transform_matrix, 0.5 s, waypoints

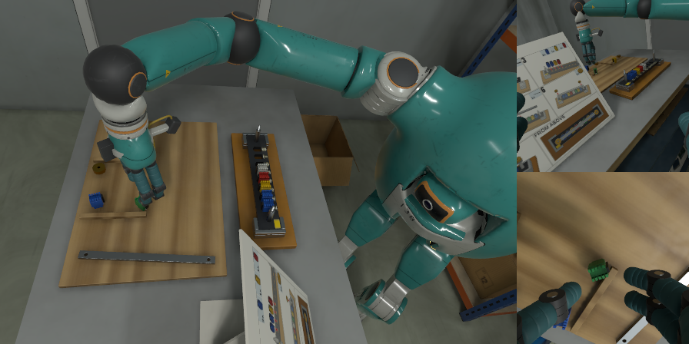R 563 -432 940, 0 0 -100, 9 100 0, 36, tips 0 -27 145, 12 26 147, -12 26 147. L 420 159 1069, 15 -97 -20, -96 -9 -28, 126, tips 0 75 145, 12 -74 147, -12 -74 147. Base. Camera 716 -93 1439, -53 -34 -78, -68 72 15
right matrix: -0.996 0.088 0.001 0.563 0.088 0.996 0.001 -0.432 -0.001 0.001 -1.000 0.940; gripper: 0.036; thumb: 0.000 -0.027 0.145; index: 0.012 0.026 0.147; middle: -0.012 0.026 0.147
left matrix: -0.249 -0.957 0.146 0.420 -0.233 -0.087 -0.969 0.159 0.940 -0.275 -0.201 1.069; gripper: 0.126; thumb: 0.000 0.075 0.145; index: 0.012 -0.074 0.147; middle: -0.012 -0.074 0.147
base: 0.000 0.000 0.000

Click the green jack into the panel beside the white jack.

right matrix: -0.990 0.141 0.006 0.572 0.141 0.990 -0.014 -0.436 -0.008 -0.013 -1.000 0.923
left matrix: -0.250 -0.957 0.145 0.419 -0.232 -0.087 -0.969 0.159 0.940 -0.276 -0.200 1.069
